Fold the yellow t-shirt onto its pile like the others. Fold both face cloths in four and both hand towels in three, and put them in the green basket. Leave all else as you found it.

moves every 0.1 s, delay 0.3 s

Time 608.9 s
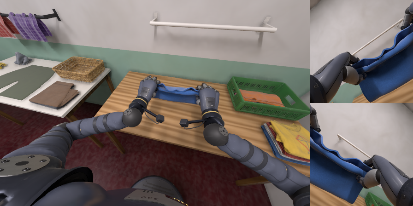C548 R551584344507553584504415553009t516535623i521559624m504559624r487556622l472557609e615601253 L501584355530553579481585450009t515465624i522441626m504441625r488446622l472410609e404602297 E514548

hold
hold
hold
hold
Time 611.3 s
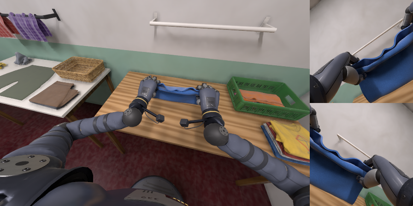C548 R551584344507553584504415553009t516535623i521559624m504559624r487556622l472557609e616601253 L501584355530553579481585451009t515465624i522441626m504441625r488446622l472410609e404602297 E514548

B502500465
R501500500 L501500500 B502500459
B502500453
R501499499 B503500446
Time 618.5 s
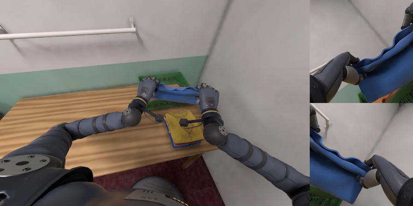C548 R550584344507553584504415553008t516536623i521559625m504559624r487556622l472556609e615601253 L501584355531553579481585450008t516465624i522441626m504441625r488446622l472410609e403601297 E514548

L501500500 B501500521
R501499499 L501499500 B501500512
R502499498
L501500500
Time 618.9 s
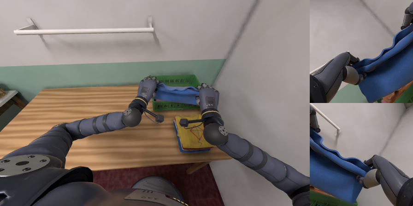C548 R551584344507553584504415553008t516536623i521559625m504559624r487556622l472556609e615601253 L501584355531553579481585450008t515465624i522441626m504441625r488446622l472410609e404602297 E514548

hold
hold
R499500500
hold
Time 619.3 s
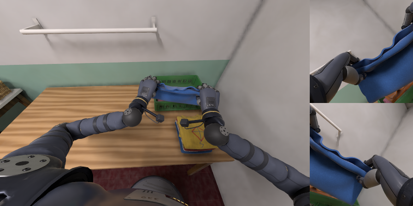C548 R551584344507553584504415553008t516536623i521559625m504559624r487556622l472556609e615601252 L501584355530553579481585451008t515465624i522441626m504441625r488446622l472410609e404602297 E514548

hold
hold
hold
hold
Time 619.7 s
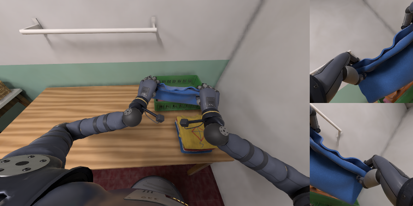C548 R551584344507553584504415553008t516536623i521559625m504559624r487556622l472556609e615601253 L501584355530553579481585450008t515465624i522441626m504441625r488446622l472410609e404602297 E514548

R505499507 L505500503500498500500
R511500515499499500500 L511500507499497500500
R518500523499498500500 L517500511499495500500
R522500529499497500500 L520500515499494501500
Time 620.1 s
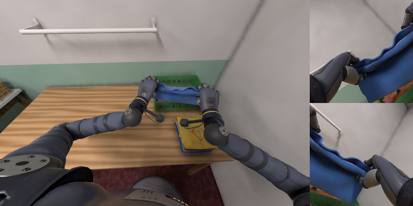C548 R552584345507553584504415553008t516536623i521559625m504559624r487556622l472556609e616601253 L502584356529553580482585450008t515465624i522441626m504441625r488446622l472410609e406603298 E514548

R522500531498497500500e509485504 L520500518498494501500
R520500532498497500500e507486507 L519500519498493500500r500501500
R518500532499497500500e503489509 L517500519499493500500
R517500532499498500500e500491511 L515500521499493500500
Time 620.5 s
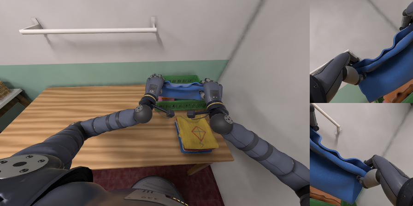C548 R560584357504555583502417555008t516536623i521559625m504559624r487556622l472556609e619595254 L510584363522555580485583447009t515465624i522441626m504441625r488446622l472410609e419606303 E514548

R514500532499498501500e498492513 L513501522499493500500
R511501532499497500500 L511501523499493500500
R509501532499497500500 L509501524498493500500
R507501533498498500500 L507501524498494500500e519493509
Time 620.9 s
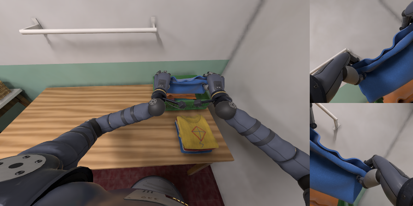C548 R567585372501557582501418557008t516536623i521559625m504559624r487556622l472556609e619591259 L516585372513557581491582444009t515465624i522441626m504441625r487446622l472410609e432607308 E514548

R503502533498498500500 L504501525499495501500e513491509
R500502533498498500500 L501502527499496501500e510492507
R499504535498499500500 L499504531498498500500e507492507
R498505536498500500500 L498505534497500499500e505492507
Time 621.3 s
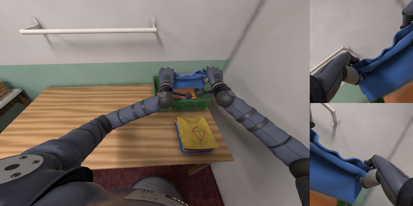C548 R569585387497559581498419559008t516535623i521559625m504559624r487556622l472556609e616588267 L519585383505559581496581441009t515465624i522441626m504441625r487446622l472410609e440604311 E514548

R497508537498500499500 L498507536498500500500e504491508
R497509537498500499500 L497509537498500500500e505490508
R497510535498500500500 L497510537498500500500e506490507
R497512532498500500500t500510497 L497512534498500500500
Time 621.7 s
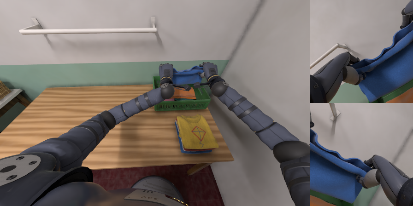C548 R569588403497561579498421561008t516535623i521559625m504558624r487556622l472556609e607585278 L518588398504562579497579439009t515465624i522441625m504441625r487446622l472410609e443600315 E514548

R497515528497500499500 L497514529498500500500
R497518524497501499500r500499500 L498517525497501500500
R498523521497501500500 L498524521497501500500
R499528518497500500500 L498528517497500500500
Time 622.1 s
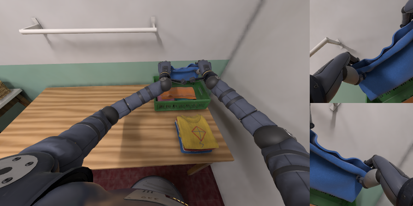C548 R568594417497565576497424565008t517535623i521559625m504558624r487556622l472556609e596583289 L517593413503564577497577436009t515465624i522441625m504441625r487446622l472410609e447596317 E514548

R499524513498500500500 L499525512497500500500
R499517507498500500500 L499517507
R500508502 L500508502
R500501500
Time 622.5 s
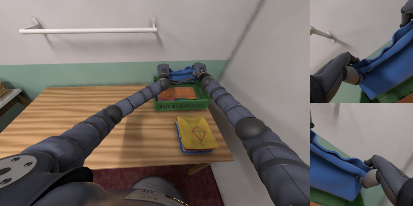C548 R567604425497568574497426568008t517535623i521559625m504558624r487555622l472556609e582583295 L516605421503568573497573432009t515465624i522441625m504441625r488446622l472410609e451596317 E514548

hold
hold
hold
hold
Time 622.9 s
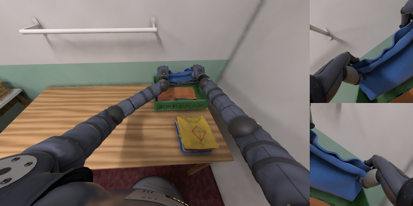C548 R567607426497568573497427568008t517535623i521559625m504558624r487555622l472556609e579583296 L516607422504568573497573432009t515465624i522441625m504441625r488446622l472410609e452596317 E514548

hold
R501504499 L500504500
R501509499 L500508500499500500500
R501513499499500500500 L501513499498500500500e501500499
R501515498498501500500 L501515498498500500500e501501499
R501515496497501500500 L500515496497500500500
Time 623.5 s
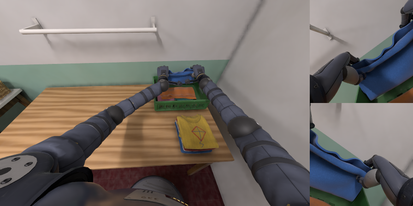C548 R567608425497568573497427568008t517535623i521559625m504558624r487555622l472556609e578584296 L516608422504568573497573432009t515465624i522441625m504441625r488446622l472410609e452597317 E514548

R501514494496500499500 L500515494495500500500
R501512492494500499500 L501513492494500500500
R501513490493500500500 L501513490493500501500
R501513489493500500500 L500512488493500501500
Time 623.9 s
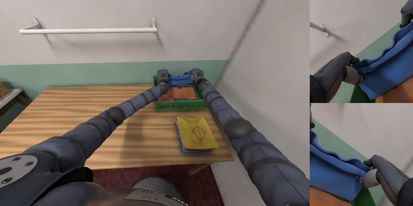C548 R567615424498571570498430571008t517535623i521559625m504558624r487555622l472556609e578586295 L517615420504571570497570429009t515466624i522442625m504441625r488446622l472410609e452598316 E514548

R501511489492500500500e519484500 L500511488492500501500
R501511488491500500500 L500510488491499501500
R502510487491500500500 L501510487491500500500
R501509486490499500500 L501509487491500500500
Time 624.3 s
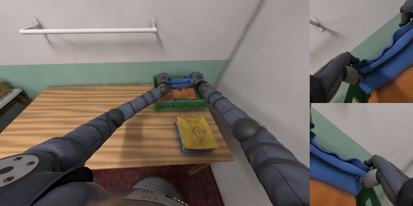C548 R567621419498578563497437578008t517535623i521559625m504558624r487555622l472556609e586582294 L517621416503578562496562422009t515466624i522442625m504442625r488446622l472410609e451600315 E514548

R500508486489499500500 L500508487490500501500
R501507486489500500500 L501508486489500501500
R501507486489500500500 L501507486489500501500
R501506485489500499500 L501506486490500501500e499497501
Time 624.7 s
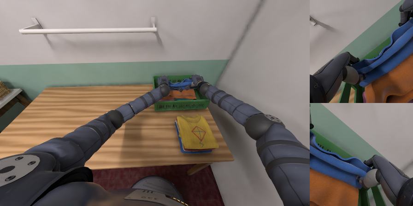C548 R568625413498586551497449586008t517535623i521559625m504558624r487555622l472556609e592573294 L517625410502586551496551414009t515466624i522442625m504442624r488446622l472410609e451601314 E514548

R500506485489500499500 L501506485490500500500e498497502
R501506485489500500500 L501506485489500500500e500499501
R500505485490500500500e502482502 L501506486489500501500
R500503489492500500500 L501504489492500501500
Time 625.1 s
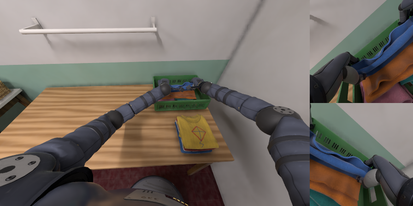C548 R569629406499593537496463593008t517535623i521559625m504558624r487555622l472556609e594565295 L518629403502593537496537407009t515466624i522442625m504442624r488446622l472410609e450601314 E514548

R500502492494500500500 L500502493495500501500
L500501496497500500500
hold
hold
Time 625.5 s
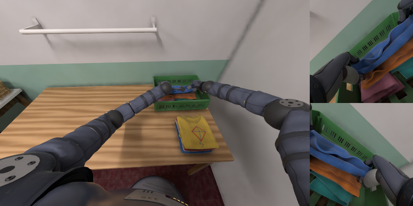C548 R569632401500597524497476597008t517535623i521559625m504558624r487555622l472556609e595559296 L518632397501597524495524403009t516466624i522442625m504442624r488446622l472410609e451600314 E514548

hold
hold
hold
R499499500
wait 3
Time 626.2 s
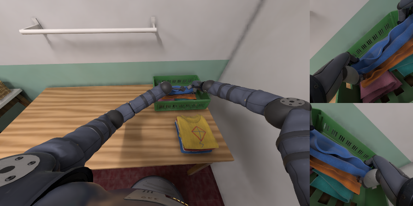C548 R569632400500597523497477597008t517535623i521559625m504558624r487555622l472556609e595559296 L519632396501597522495522403009t516466624i522442625m504442624r488446622l472410609e451600314 E514548

hold
R500500499499500500500 L499500499499500500500
R500501498 L499500498
R500501497498500500500 L500501498498500501500
R501501496497500500500 L500501497497500501500
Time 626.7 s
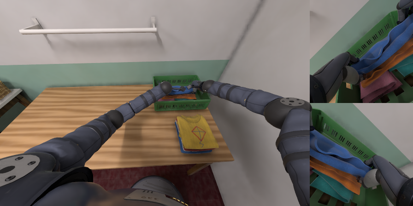C548 R569632400500597522497478597008t517535623i521559625m504558624r487555622l472556609e595559296 L518632396501598522495522403009t516466624i522442625m504442624r488446622l472410609e451600314 E514548

R501500497497499500500 L500501497497500500500
R500501497497499501500 L500501497497500500500
R500501498 L500501497
R500501498498500500500 L500501498498500500500
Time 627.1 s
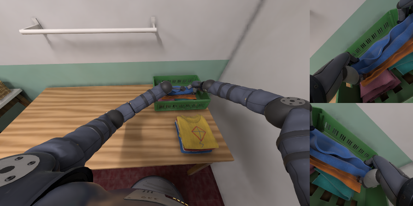C548 R569632399500598519496481598008t517535623i521559625m504558624r487555622l472556609e595559296 L518632395501598519495519402009t516466624i521442625m504442624r488446622l472410609e451600314 E514548

R500501497497500500500 L500501498497500501500
R500501498497500500500m500498500 L500501498497500501500
R501501499497500500500t499507498i500497499m500499500r500501500l500502500 L500501498498500500500t500491497i499503499m500501500r500498500l500506502
R500501498497500500500t499499500i500502500m500504501r500507500l500507500 L500501498498500500500t500498499i499498500m500496501r500493500l501515502
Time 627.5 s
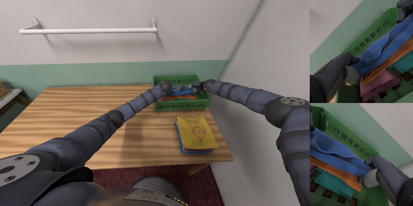C548 R569633398499599515496485599008t517535623i521559625m504558624r487555622l472556609e595559296 L519633394500599515495515401009t516466624i521442625m504442624r488446622l472410609e452600315 E514548

R500500498498500500500t498491501i500509501m500510501r501512500l499512500 L500500498497500500500t500508500i500490500m500489501r499487500l502515500
R500499498498500500500t498494501i500506501m500506501r500508500l500508500 L501499498497500500500t500504500i500494500m500494501r500492500l500515499
R501498497498500500500t499487500i500511500m500511500r500510500l500510500 L501498497498500500500t499512500i500487500m500489500r500489500l499501498
R500498497498500500500t500496500i500503500m500503500r500504500l501504500 L500498497498500500500t500505500i500495500m500496500r500495500l500501499
